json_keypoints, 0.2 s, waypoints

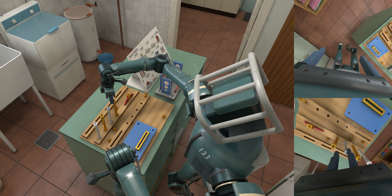R 492 -394 225, -1 0 -100, -19 98 1, 26. L 391 145 400, 0 0 -100, 0 -100 0, 110. Base. Camera 331 391 1108, -3 -66 -75, -100 5 -1
{"right": {"points": [493.2, -394.4, 344.9, 496.8, -416.4, 224.7, 488.1, -371.3, 225.0]}, "left": {"points": [391.0, 145.0, 520.2, 391.3, 79.9, 400.2, 391.1, 209.9, 400.2]}, "base": [0.0, 0.0, 0.000]}

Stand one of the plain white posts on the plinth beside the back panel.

{"right": {"points": [511.8, -382.3, 339.9, 517.4, -404.2, 219.8, 506.6, -359.6, 219.9]}, "left": {"points": [390.8, 144.8, 520.2, 391.1, 79.7, 400.3, 390.8, 209.7, 400.2]}}
